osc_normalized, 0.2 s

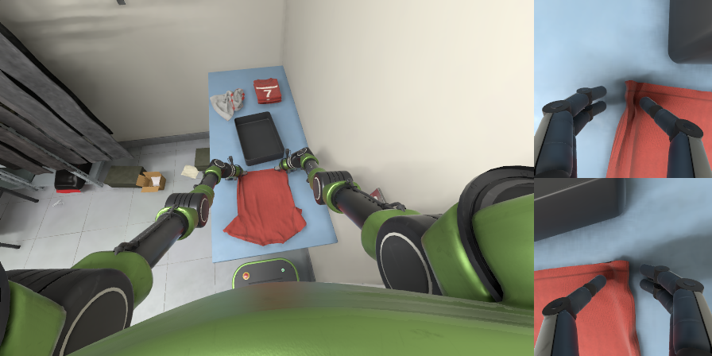R 649 -192 847, 30 0 -95, -4 -100 -1, 46, tips 0 -32 145, 12 31 146, -12 31 146. L 646 87 846, 31 0 -95, 5 -100 1, 45, tips 0 32 146, 12 -31 147, -12 -30 146. Base. Head -8 62. Camera 99 -10 1823, 46 -7 -88, -14 -99 0

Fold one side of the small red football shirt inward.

[-0.003, -0.013, 0.009, 0.000, 0.000, 0.000, 0.27, 0.000, 0.000, 0.000, 0.000, 0.000, 0.000, 0.000, 0.000, 0.000, 0.001, 0.011, 0.010, 0.000, 0.000, 0.000, 0.28, 0.000, 0.000, 0.000, 0.000, 0.000, 0.000, 0.000, 0.000, 0.000, 0.000, 0.000, 0.000, 0.000, 0.000]
